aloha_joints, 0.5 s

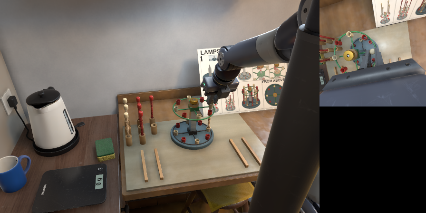R joints -22 22 95 -1 37 0, 517 187 168, 42 16 -89, 38 -92 1, 14. Torso joints 472. Base. Camera -265 261 623, 84 13 -53, 14 -99 -2
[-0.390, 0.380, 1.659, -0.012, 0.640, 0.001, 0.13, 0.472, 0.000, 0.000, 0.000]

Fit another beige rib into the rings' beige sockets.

[-0.390, 0.374, 1.657, -0.013, 0.648, 0.001, 0.25, 0.472, 0.000, 0.000, 0.000]
